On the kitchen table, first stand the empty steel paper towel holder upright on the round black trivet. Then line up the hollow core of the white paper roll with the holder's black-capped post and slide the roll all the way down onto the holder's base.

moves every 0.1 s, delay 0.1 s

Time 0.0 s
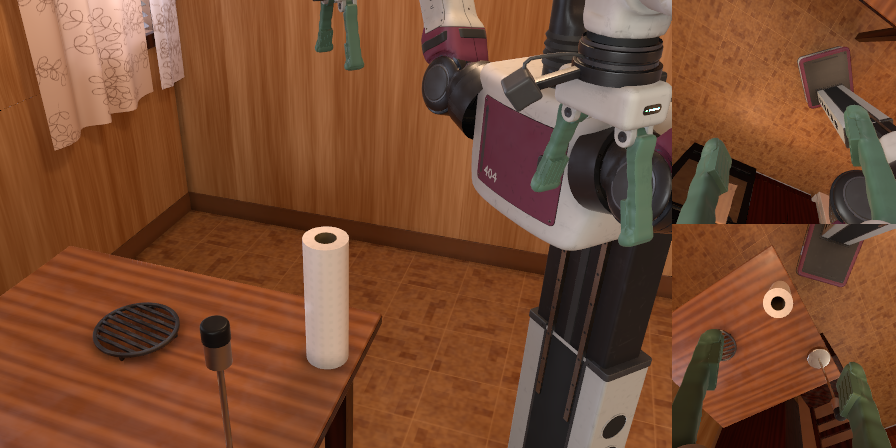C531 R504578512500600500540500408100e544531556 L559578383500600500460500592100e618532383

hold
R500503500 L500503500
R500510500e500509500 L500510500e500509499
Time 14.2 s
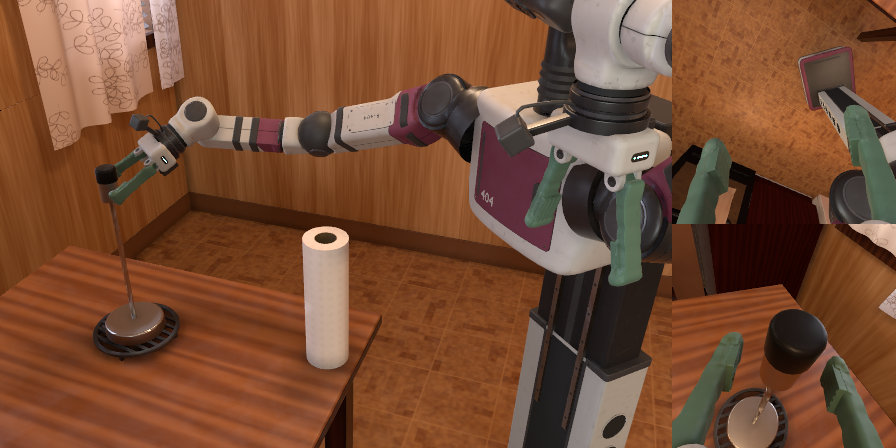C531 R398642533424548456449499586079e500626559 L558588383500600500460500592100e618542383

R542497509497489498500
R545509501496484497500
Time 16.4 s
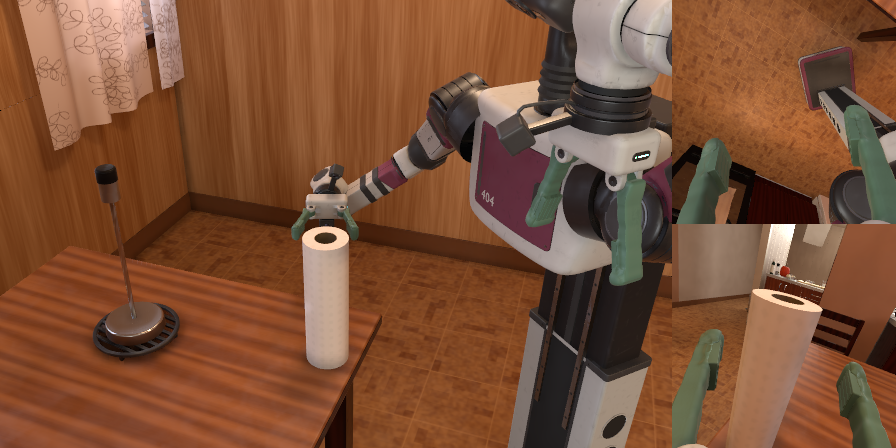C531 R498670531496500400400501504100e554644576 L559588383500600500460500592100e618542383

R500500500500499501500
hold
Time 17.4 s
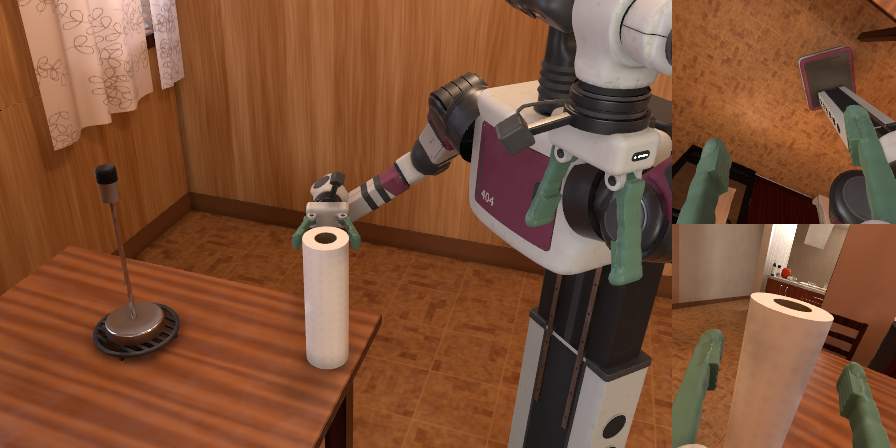C531 R498670520497500400400500503100e555648573 L559588383500600500460500592100e618542383

R500500474
R500500479
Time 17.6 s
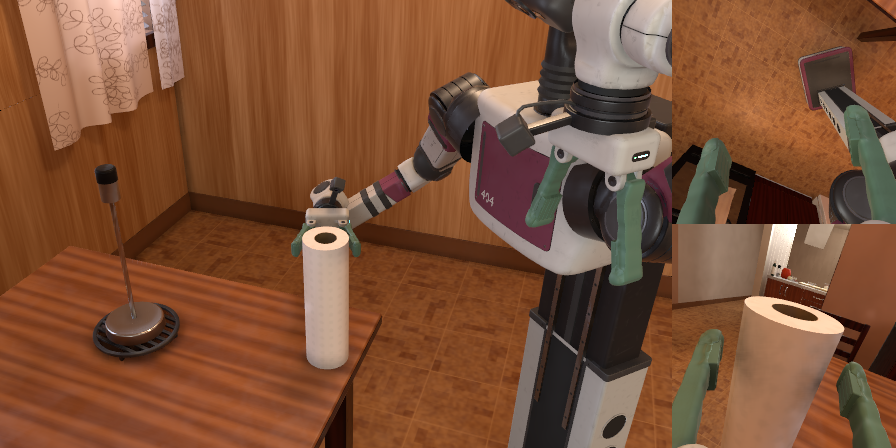C531 R498670514497500400400500503100e556650571 L559588383500600500460500592100e618542383

R499500485
R499500490
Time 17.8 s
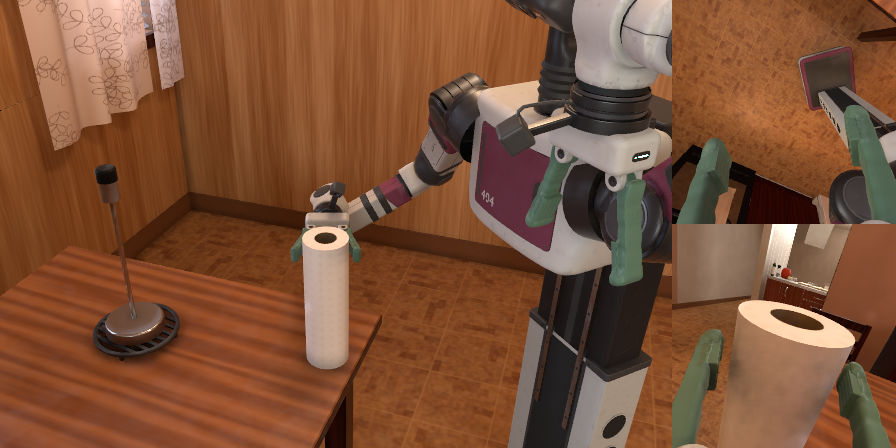C531 R498670510497500400400500503100e556652570 L559588383500600500460500592100e618542383

R500500495
hold
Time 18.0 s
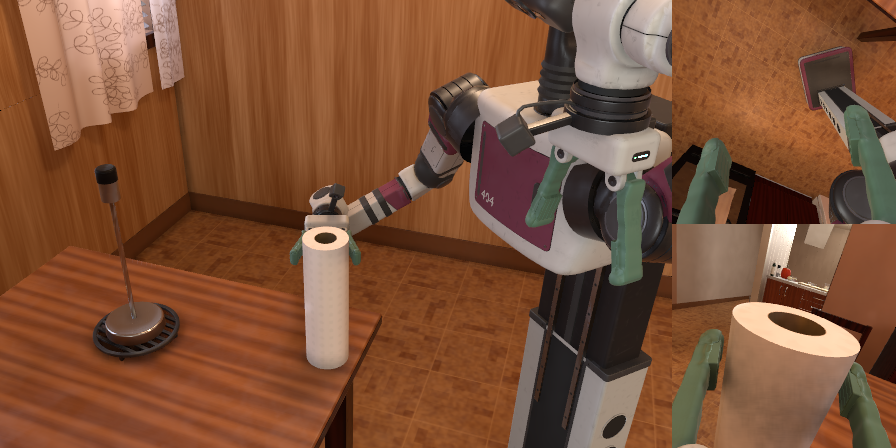C531 R498670509497500400400500503100e556652569 L559588383500600500460500592100e618542383

hold
R500500501500500500478
hold
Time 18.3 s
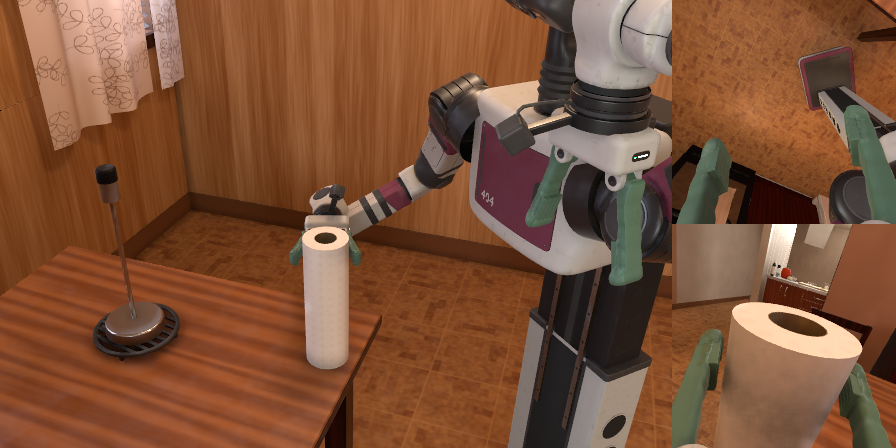C531 R498670509497500400400500503100e556652569 L559588383500600500460500592100e618542383

R500500500
hold
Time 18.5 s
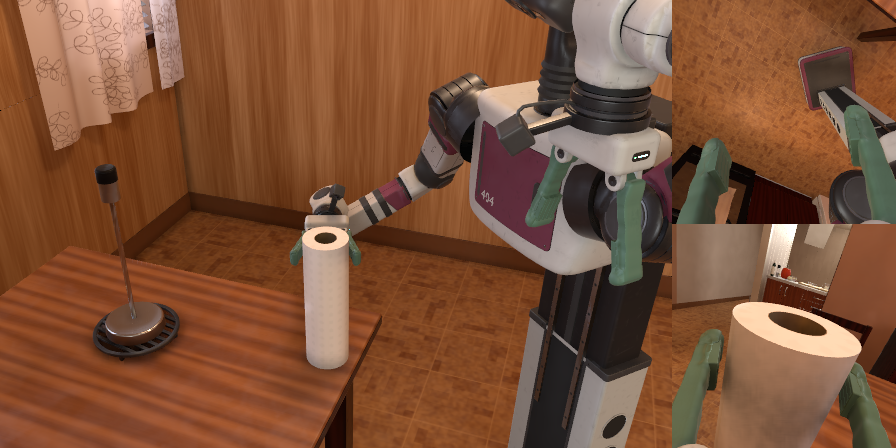C531 R498670509497500400400500503100e556652569 L559588383500600500460500592100e618542383

hold
hold
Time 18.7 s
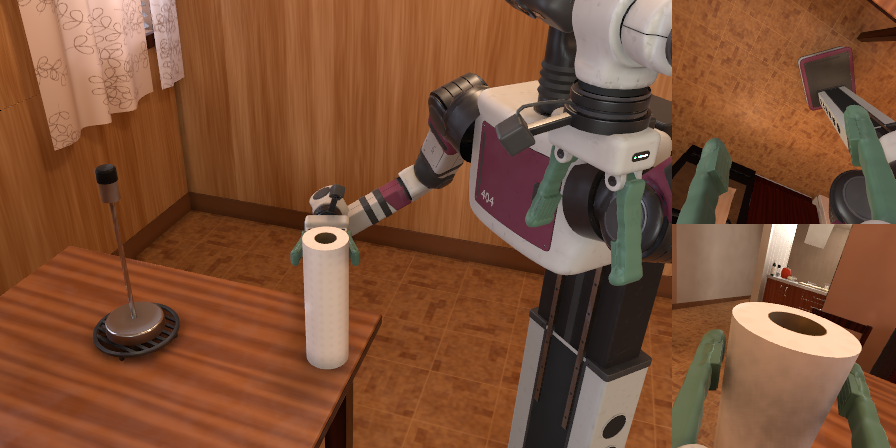C531 R498670509497500400400500503090e556652569 L559588383500600500460500592100e618542383

hold
hold
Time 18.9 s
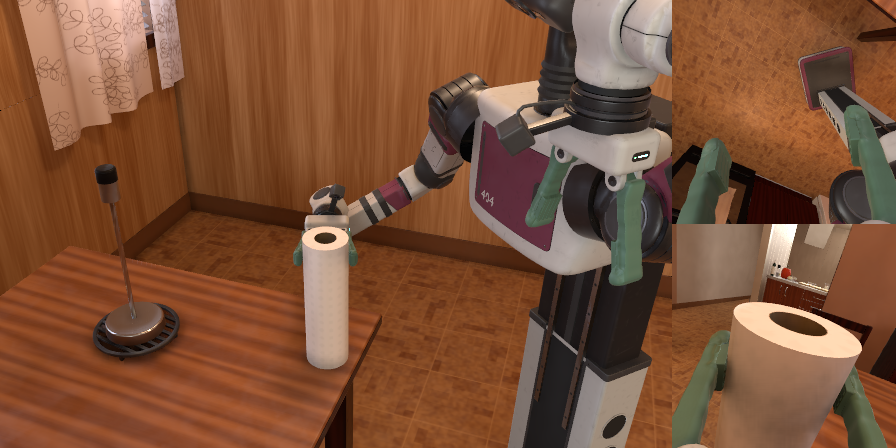C531 R498670509497500400400500503084e556652569 L559588383500600500460500592100e618542383

hold
hold
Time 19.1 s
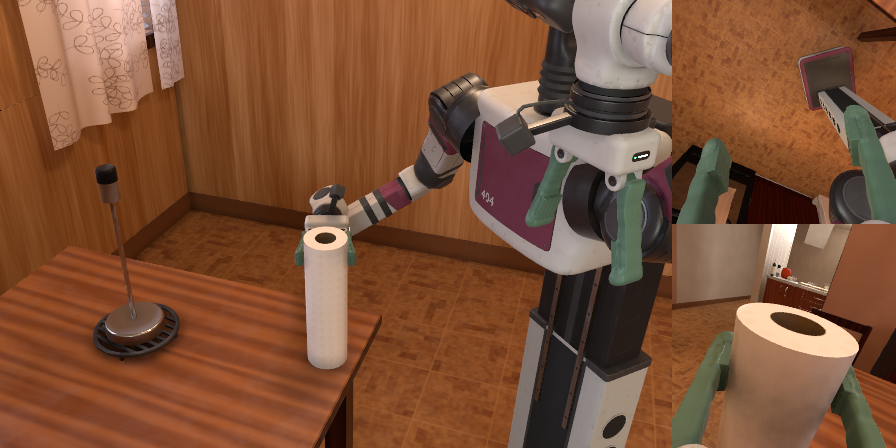C531 R498670509497500400400500503080e556652569 L559588383500600500460500592100e618542383

hold
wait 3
R500496500
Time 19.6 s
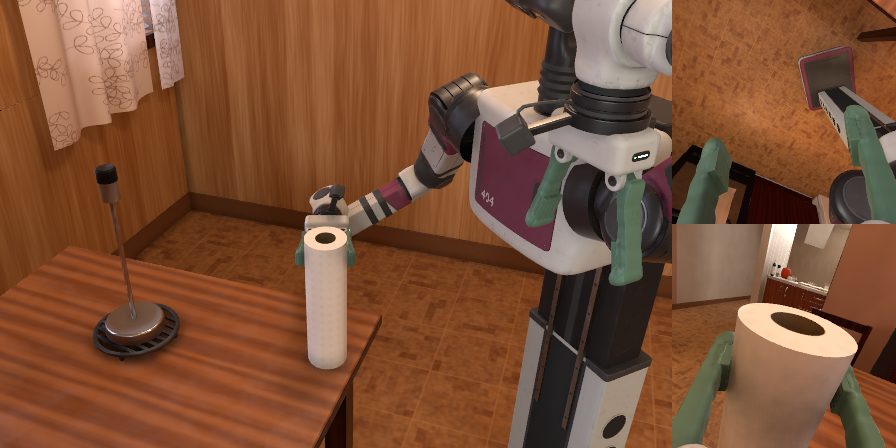C531 R498670509497500400400500503079e556652569 L559588383500600500460500592100e618542383

R500492500500501500500
R499485500500503500500
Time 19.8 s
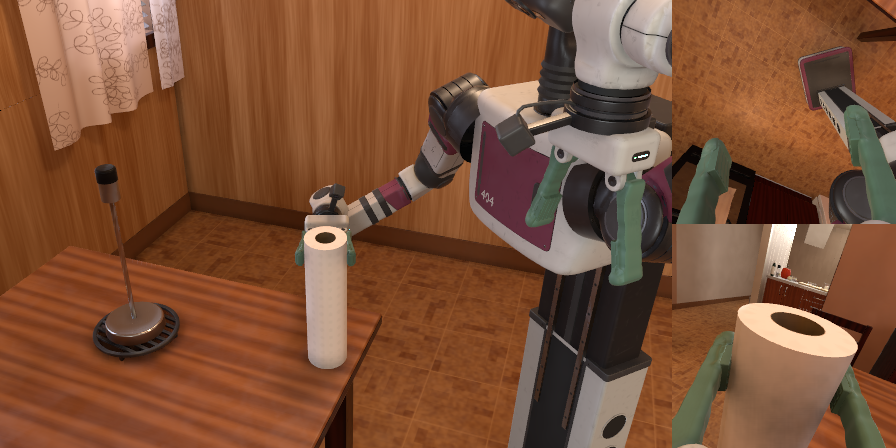C531 R498669509496500400400500504079e557651570 L559588383500600500460500592100e618543383

R497477499500504500500
R492470498500505500500
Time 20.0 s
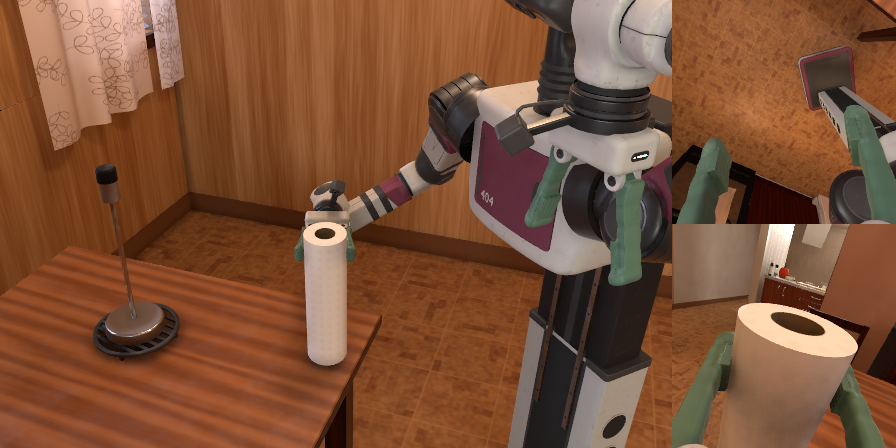C531 R497665509494500400400500506079e558648573 L558588383500600500460500592100e618542383

R486465498499506500500
R478462497499506500500
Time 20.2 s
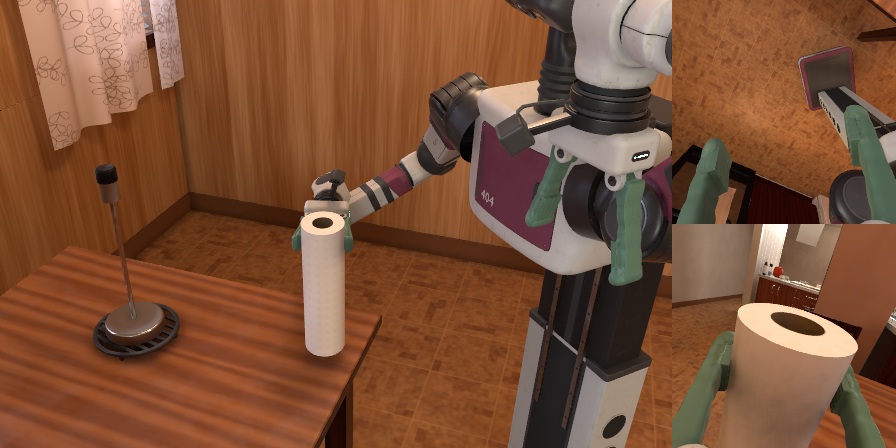C531 R495658509490501401401500510080e557642577 L559588383500600500460500592100e618542383

R470461496500506500500
R465463497499506500500
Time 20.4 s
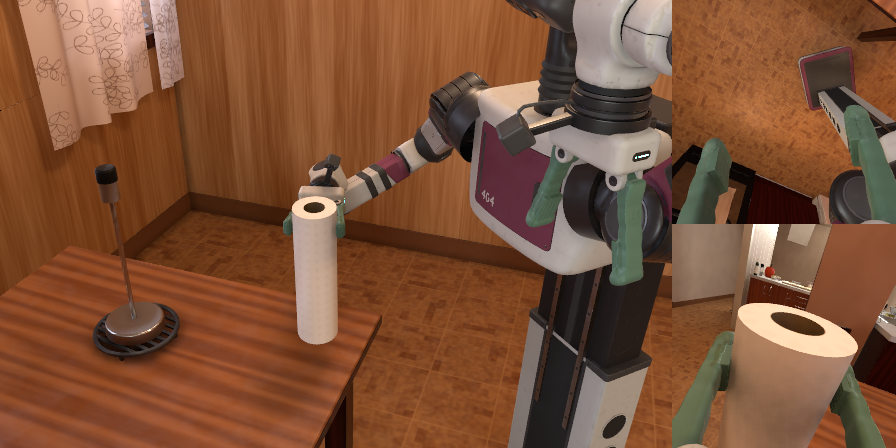C531 R489649508486501401401500514080e552636581 L559588383500600500460500592100e618542383

R462466498499506500500
R459467498499506500500
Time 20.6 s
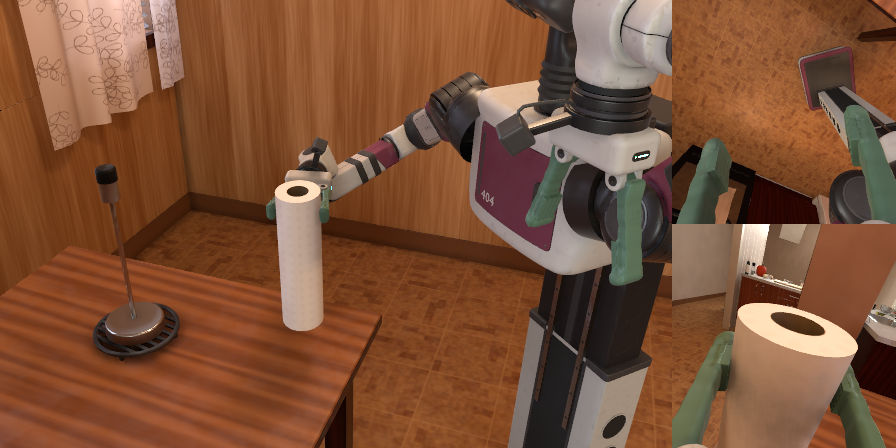C531 R481641508482501402402500518080e546632583 L559588383500600500460500592100e618543383

R458468498499506500500
R458469498499506500500
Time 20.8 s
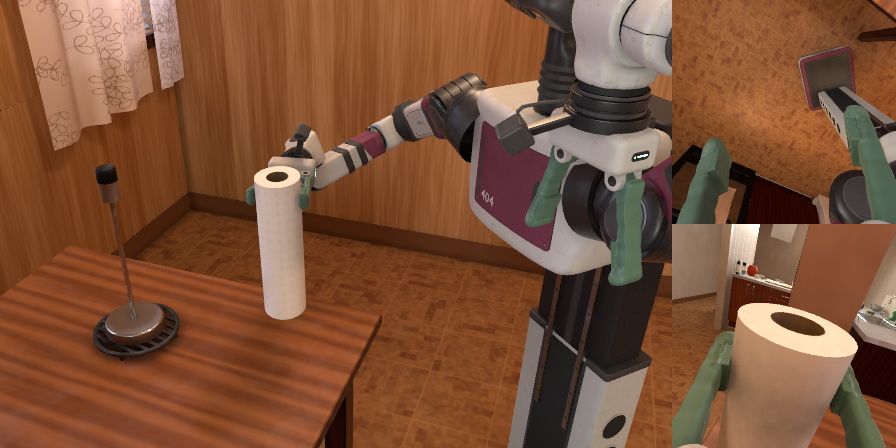C531 R472634507478501402402500522080e539629582 L559588383500600500460500592100e618543383

R459469499499506500500
R459468500499507500500
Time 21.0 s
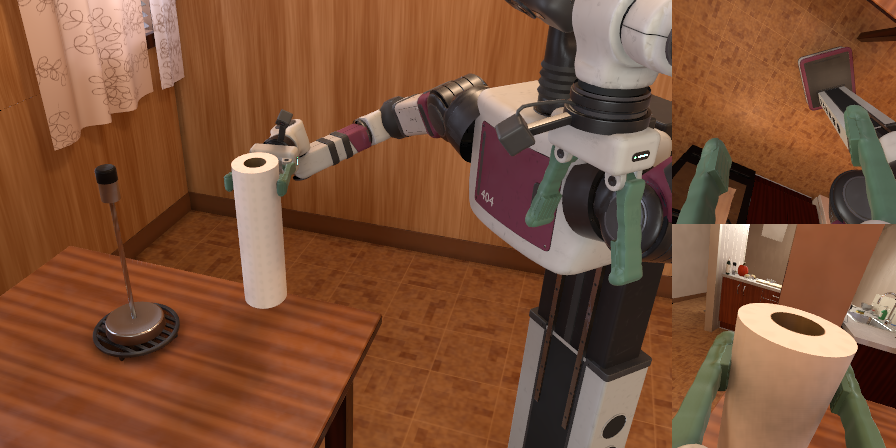C531 R463627507474501403403501526079e532627581 L559588383500600500460500592100e618543383

R459466501499508501500
R460465502500509501500
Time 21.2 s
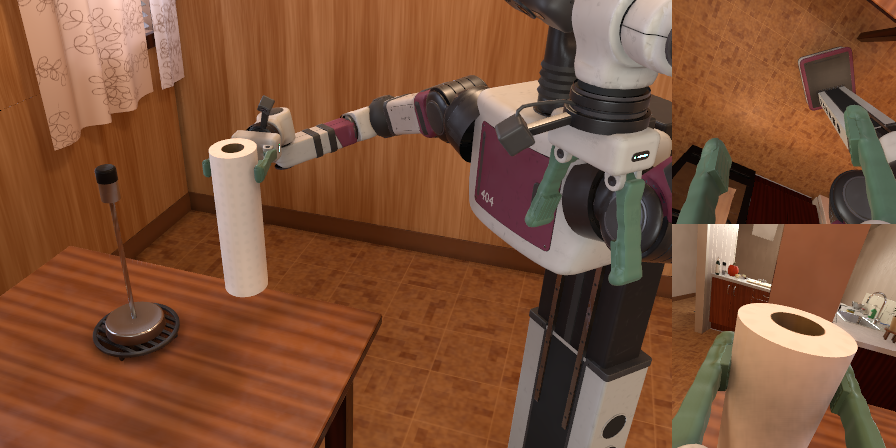C531 R454620507469500405405501531079e526626579 L558588383500600500460500592100e618543383

R461465503500509500500
R463463505499510500500
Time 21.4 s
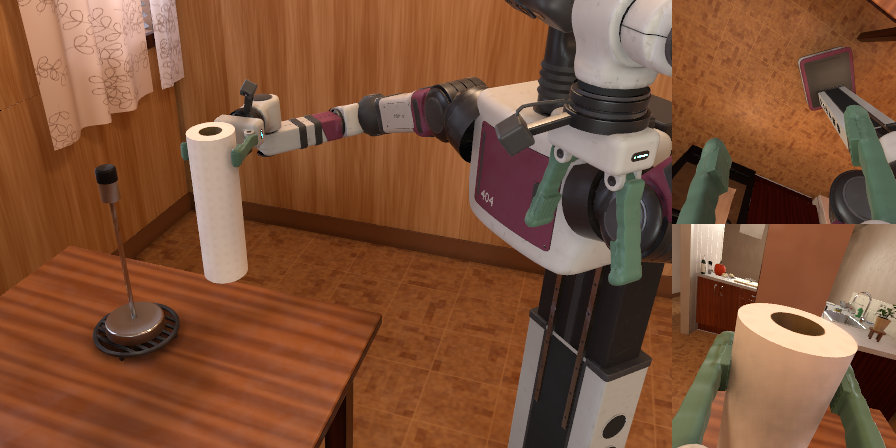C531 R445613508463501407407500537079e520624577 L558588383500600500460500592100e618543383

R464461507499511500500
R466460509500513500500
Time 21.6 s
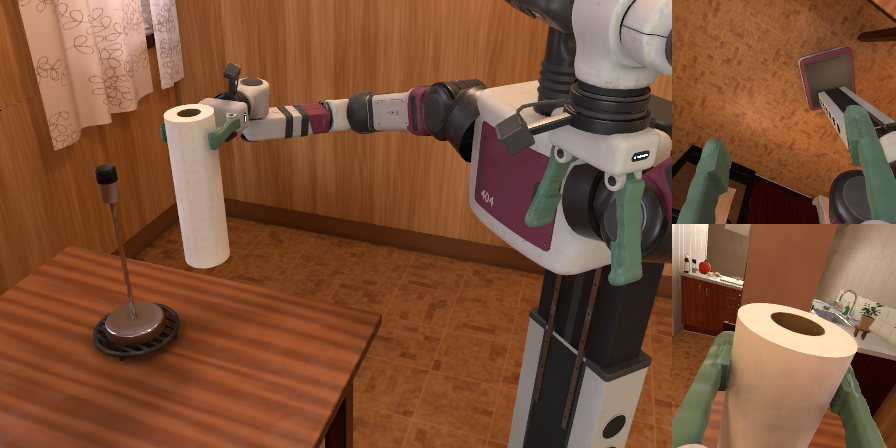C531 R437604509457500410410501543079e515621575 L558588383500600500460500592100e618543383

R468459510500514500500
R471458512500515501500
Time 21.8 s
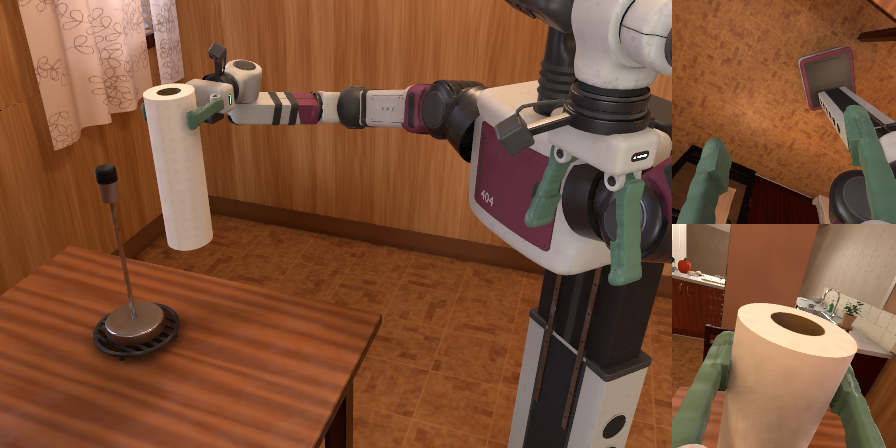C531 R430596511448501415415501552079e511617573 L558588383500600500460500592100e618543383

R473456515500516501500
R475457517500517500500
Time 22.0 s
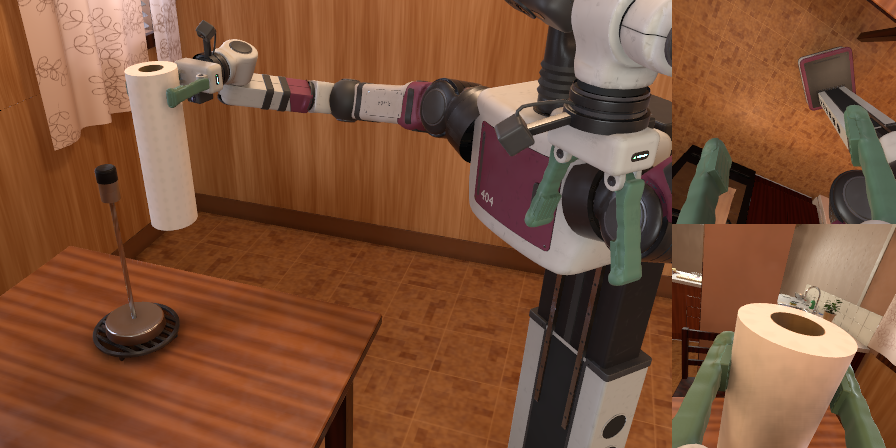C531 R424586514439501421421500561079e508612572 L558588383500600500460500592100e618542383

R475459518499518500500
R473465519499518500500
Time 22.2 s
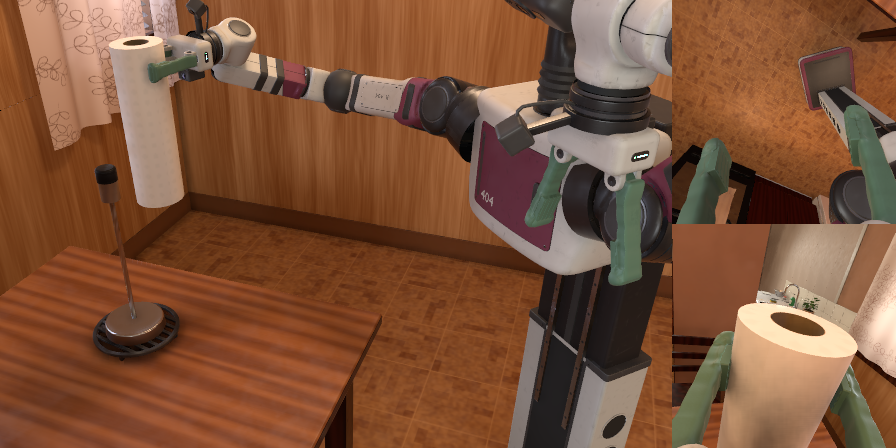C531 R418577518429501429429500571080e505607571 L559588383500600500460500592100e618542383

R470472519500518500500
R468482518500517500500
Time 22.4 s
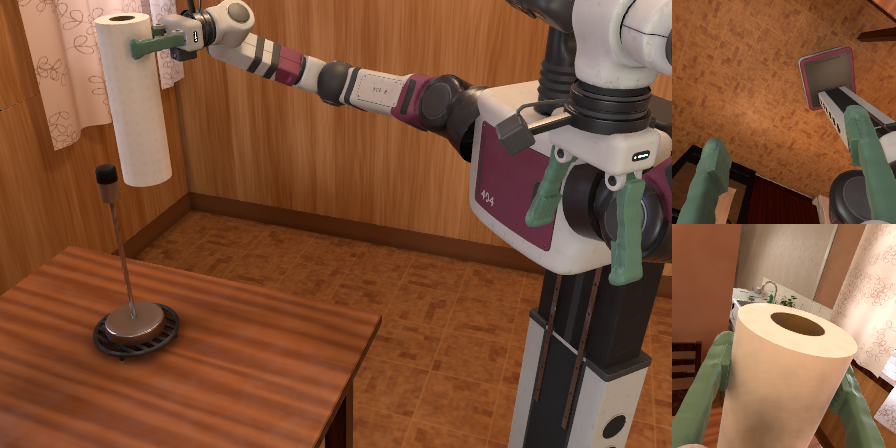C531 R412569522420500439439500580080e501604567 L559588383500600500460500592100e618542383

R468490517500515500500
R471497513500512499500
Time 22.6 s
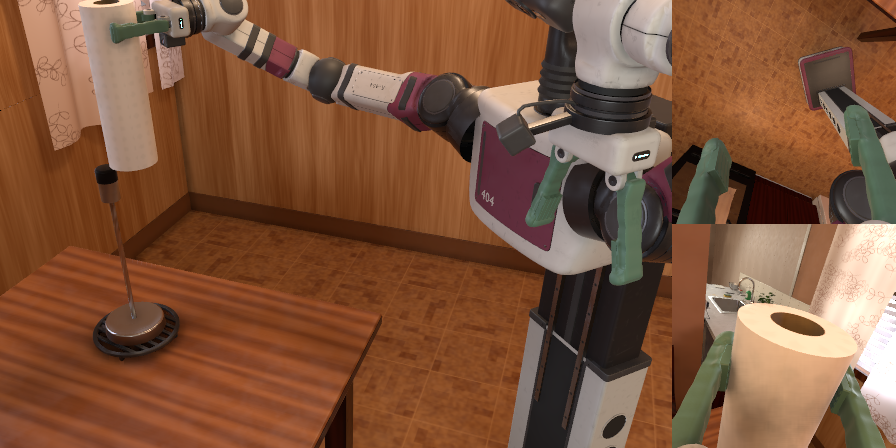C531 R405566526414500449449500586080e498602563 L559588383500600500460500592100e618543383

R475502509499509499500
R480506506499506500500
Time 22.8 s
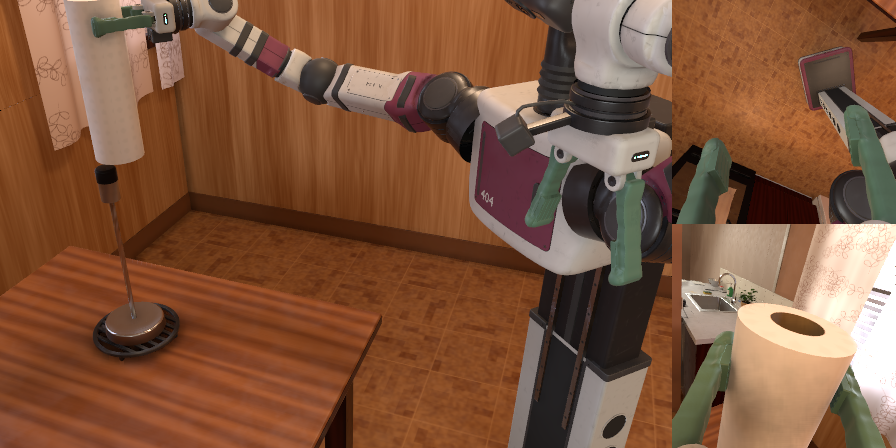C531 R399565529410500456456500590080e494602559 L558588383500600500460500592100e618543383

R485509504500504500500
R490510502
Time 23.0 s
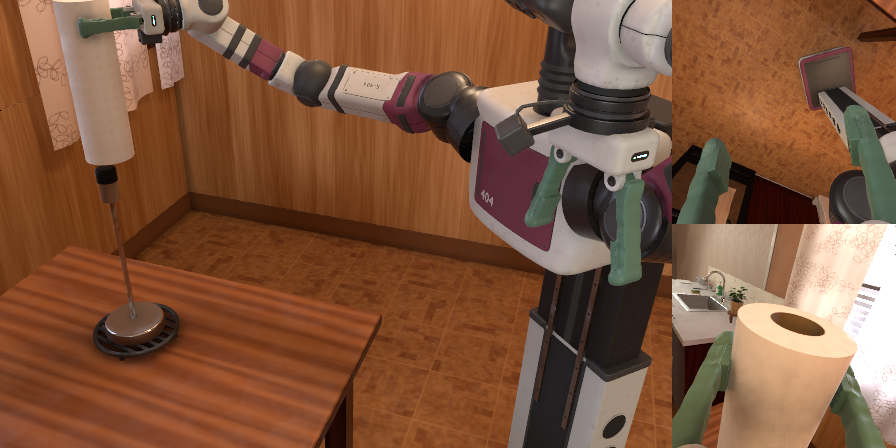C531 R395567530409500459459500591080e493602557 L558588383500600500460500592100e618543383

R494507501500502500500
R497504500
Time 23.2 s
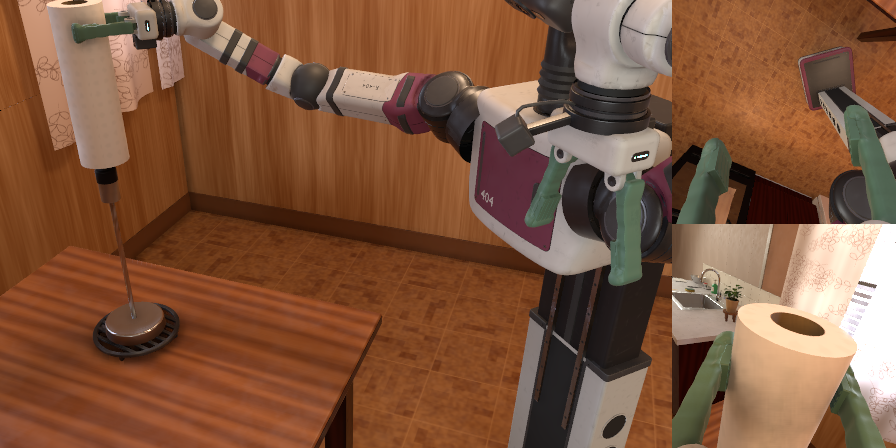C531 R393569530408500461461500592079e492603556 L558588383500600500460500592100e618543383

hold
hold
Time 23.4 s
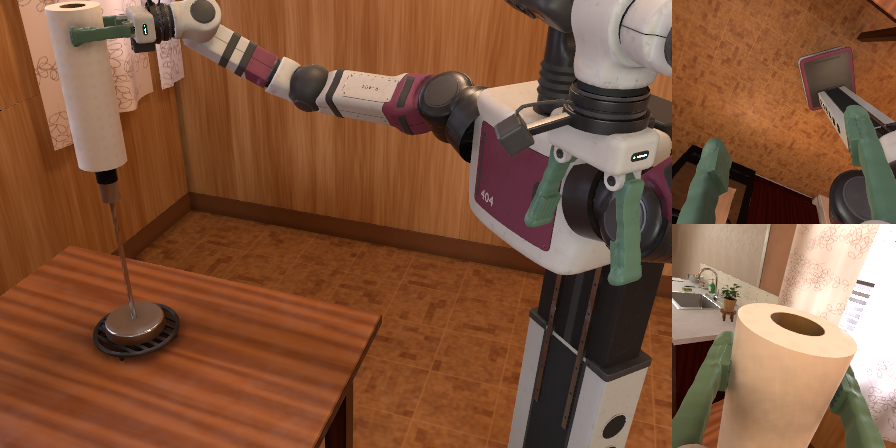C531 R393570530408500461461500592079e492604556 L558588383500600500460500592100e618542383

hold
hold
R501502501
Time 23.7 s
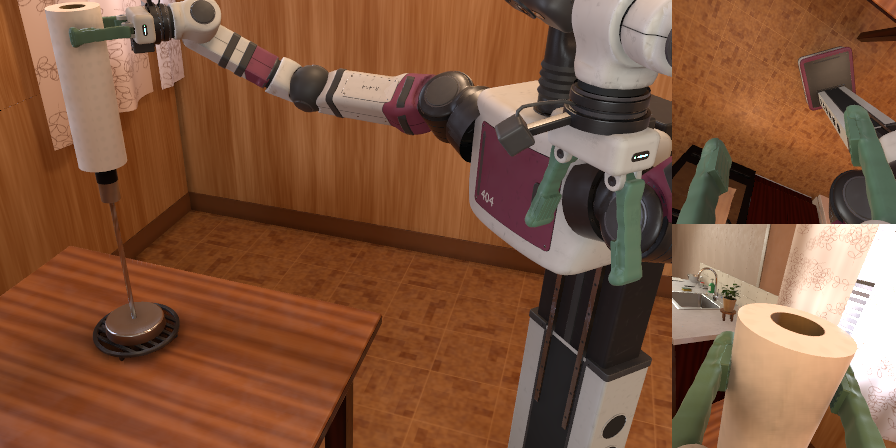C531 R393570530408500462462500592079e492604556 L559588383500600500460500592100e618542383

R501505502501500500500
R501507502
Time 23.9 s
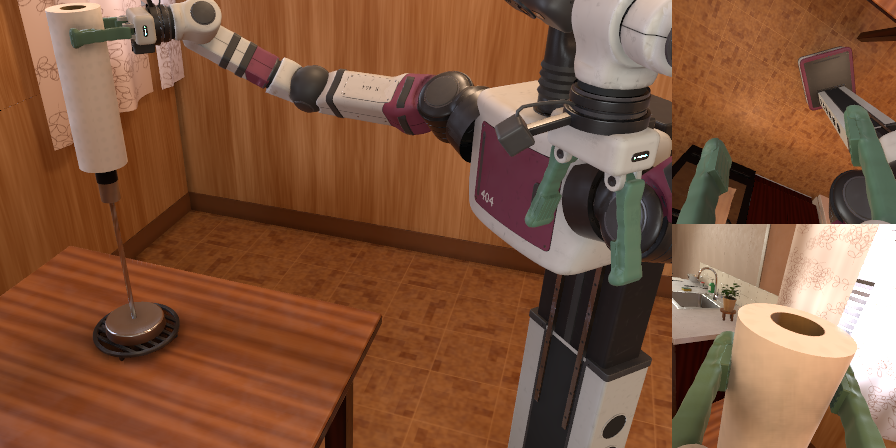C531 R393571531408500462462500592079e493604557 L559588383500600500460500592100e618542383

R501508501
R501507500
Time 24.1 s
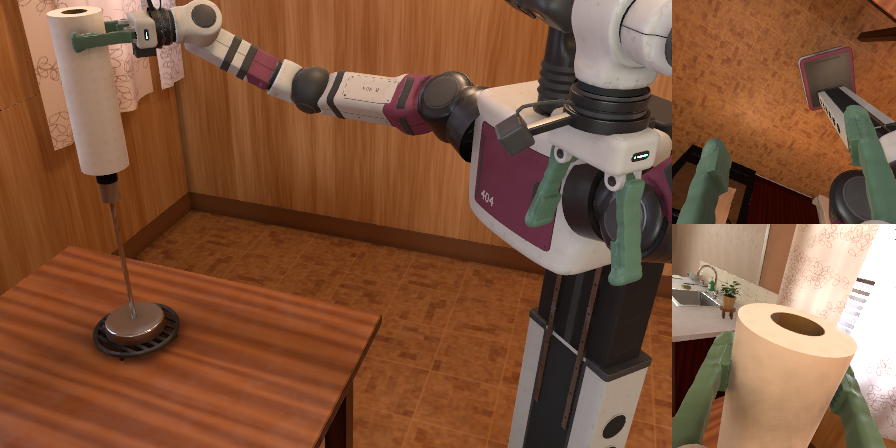C531 R393573531408500462462499592079e493605557 L559588383500600500460500592100e618542383

R500508500
R500509500
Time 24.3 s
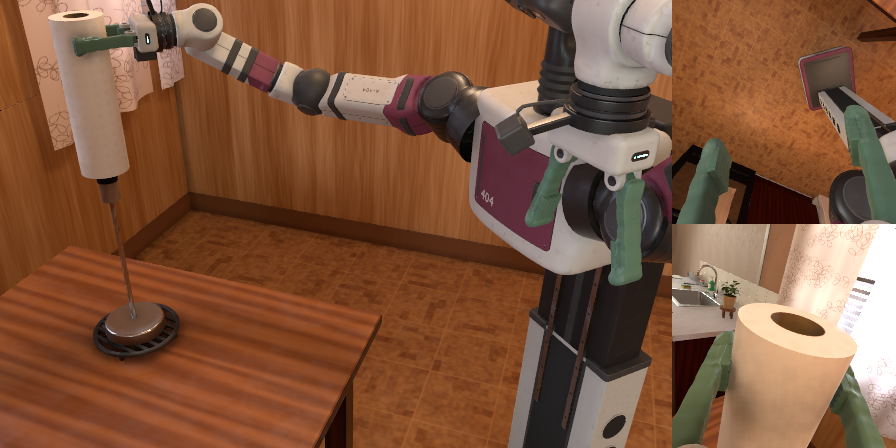C531 R393575531408500462461500592079e494606558 L559588383500600500460500592100e618542383

R500511500
R500516500
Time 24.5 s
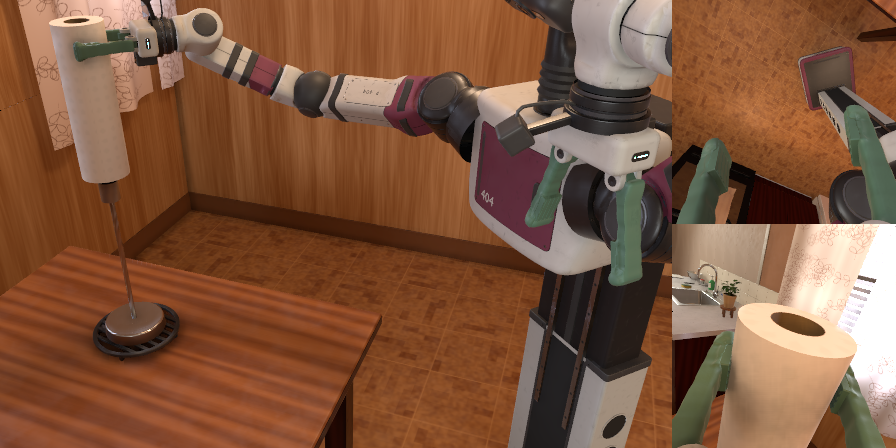C531 R393577531408500462462500592080e494608558 L559588383500600500460500592100e618542383

R500523500
R499532500
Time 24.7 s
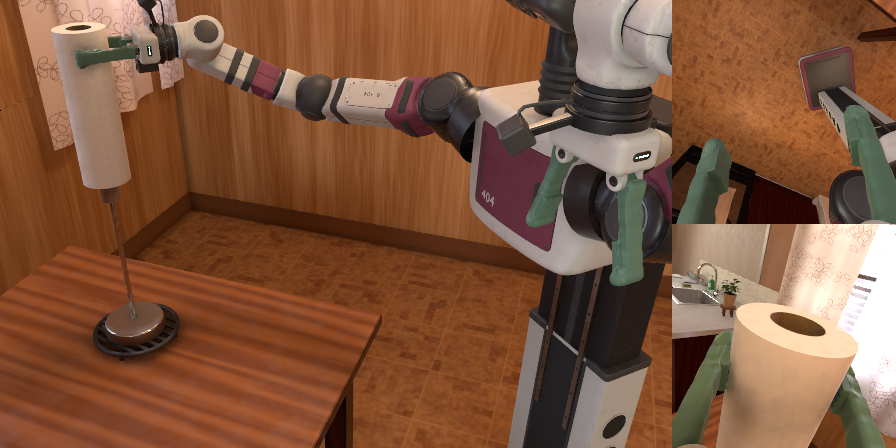C531 R393581531408500462462499592081e495611559 L559588383500600500460500592100e618542383

R498539500
R498543500
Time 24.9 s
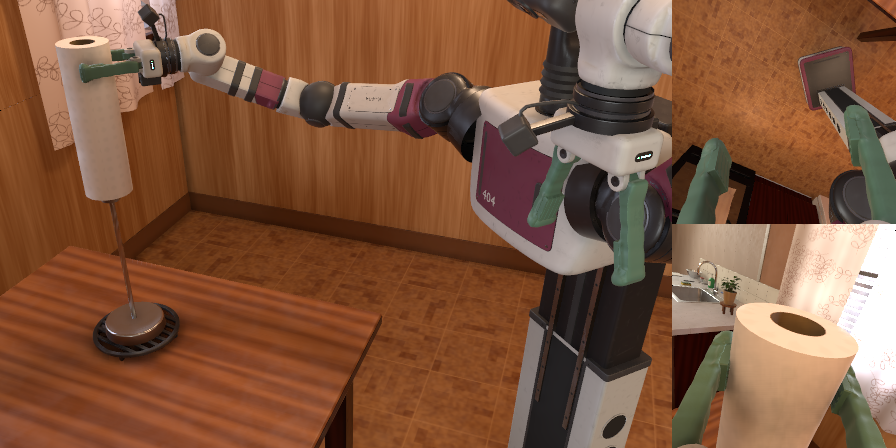C531 R394589531408500462462499592081e497615560 L559588383500600500460500592100e618542383

R498544500
R498544500
